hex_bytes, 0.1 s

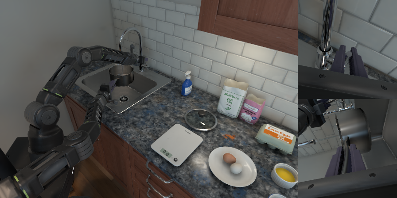R -235 691 1060, 20 9 97, -2 100 -9, 15. L -35 651 1323, 43 41 80, 89 -6 -44, 12. Camera 1687, -1 61 79, 100 1 0

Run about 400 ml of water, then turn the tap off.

7FF8008028007FF800FF77C17E67DB8007FF74BFFF
